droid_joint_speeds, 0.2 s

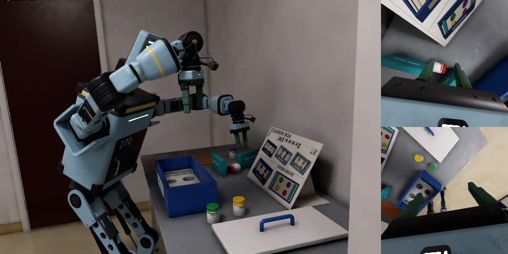R joints 146 34 -89 70 109 -115 41, 539 -252 469, 0 0 -100, 0 -100 0, 110. L joints 119 57 -96 89 91 -78 5, 570 360 177, 13 -7 -99, -47 -88 0, 47. Torso joints 418. Base. Camera 897 -1176 591, -37 91 -19, 93 36 -6

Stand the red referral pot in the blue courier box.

[0.00, 0.00, 0.00, 0.00, 0.00, 0.00, 0.00, 0.00, -0.11, 0.06, 0.03, 0.00, 0.04, 0.02, -0.76, 0.55, 0.000, 0.000, 0.000, 0.00]
